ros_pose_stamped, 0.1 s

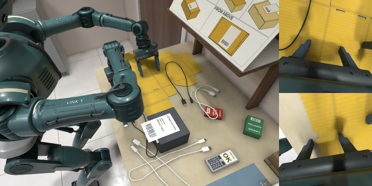R 391 -28 14, 4 0 -100, 100 0 4, 71. L 547 4 18, 0 -44 -90, -100 -1 0, 80. Base. Camera 295 -613 624, 19 63 -75, 93 -37 -8
right_pose: {position: {x: 0.3915, y: -0.0281, z: 0.0139}, orientation: {x: 0.706, y: 0.708, z: 0.015, w: 0.015}}
right_gripper: {position: 0.0707}
left_pose: {position: {x: 0.5473, y: 0.0042, z: 0.0178}, orientation: {x: 0.692, y: -0.687, z: 0.160, w: 0.157}}
left_gripper: {position: 0.0799}
base: {forward: 0.0000, left: 0.0000, turn_left: 0.000}

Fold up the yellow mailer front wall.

right_pose: {position: {x: 0.4018, y: -0.0281, z: 0.0109}, orientation: {x: 0.706, y: 0.708, z: 0.016, w: 0.016}}
right_gripper: {position: 0.0704}
left_pose: {position: {x: 0.5466, y: 0.0049, z: 0.0060}, orientation: {x: 0.692, y: -0.688, z: 0.153, w: 0.154}}
left_gripper: {position: 0.0800}
base: {forward: 0.0000, left: -0.0001, turn_left: 0.000}
